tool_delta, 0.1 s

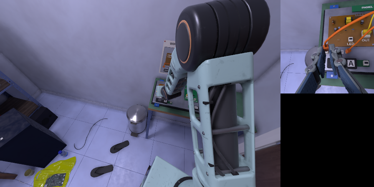R 140 605 515, -1 76 65, 100 1 0, 11. Base. Camera 740, 0 78 63, 100 0 0

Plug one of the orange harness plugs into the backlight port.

R486491529491500510489 B500500500
